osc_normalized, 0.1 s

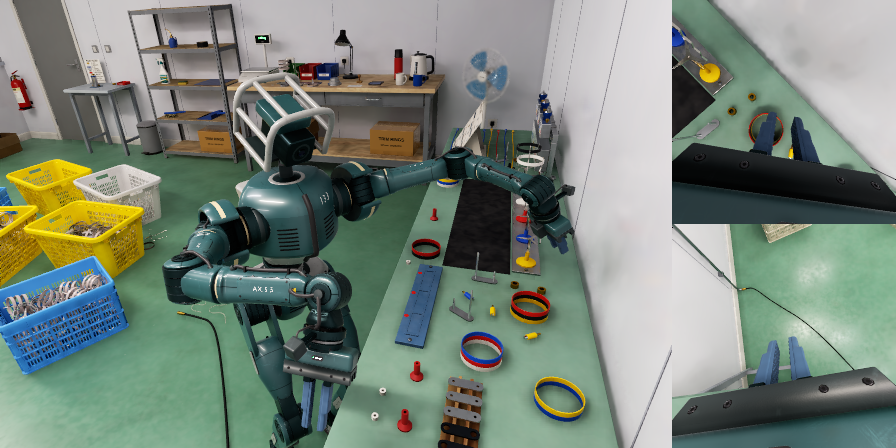R 630 -286 274, 30 -40 -87, -77 -64 2, 15. L 532 535 243, 13 48 -87, 95 -32 -3, 22. Base. Camera 1067 -491 887, -75 46 -47, 55 83 -6

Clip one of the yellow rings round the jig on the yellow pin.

[0.000, 0.000, 0.000, 0.000, 0.000, 0.000, 0.73, 0.071, -0.100, -0.073, -0.006, 0.001, -0.106, 0.59, 0.000, 0.000, 0.000]
